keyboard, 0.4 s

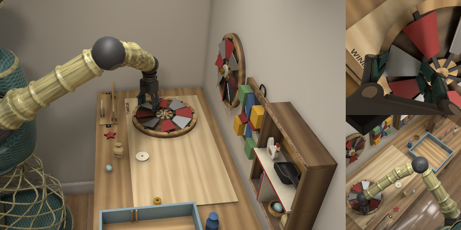R -83 1015 1545, -1 100 0, 80 1 -60, 80. Camera 1065, 2 57 82, 100 -4 0

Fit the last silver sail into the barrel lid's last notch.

> a1 z10
